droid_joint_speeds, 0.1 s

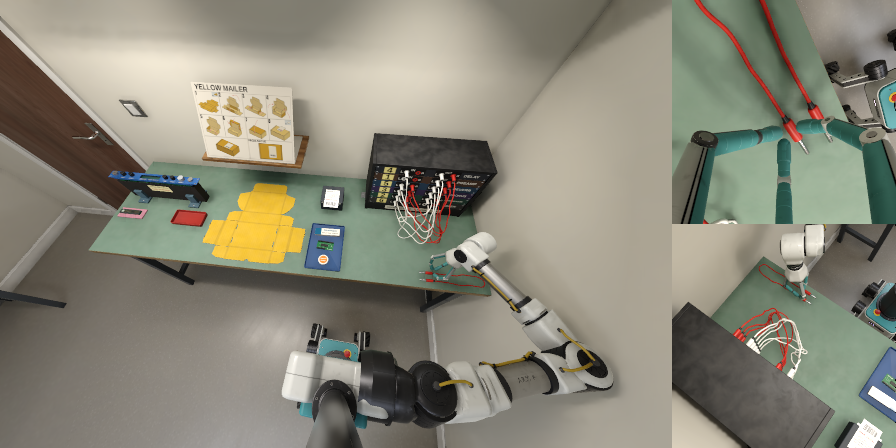R joints 74 78 -82 115 90 -77 -86, 483 -389 861, 1 17 -99, -54 83 14, 13, tips 0 -8 199, 19 11 200, -7 4 199. Torso joints 351. Base. Camera 75 0 1860, 50 9 -86, 16 -99 -1

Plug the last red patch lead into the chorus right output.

[-0.11, -0.02, -0.05, -0.09, -0.07, 0.13, -0.08, 0.92, 0.000, 0.000, 0.000, 0.000, 0.000, 0.000, 0.000, 0.000, 0.000, 0.000, 0.000, 0.000, 0.00]
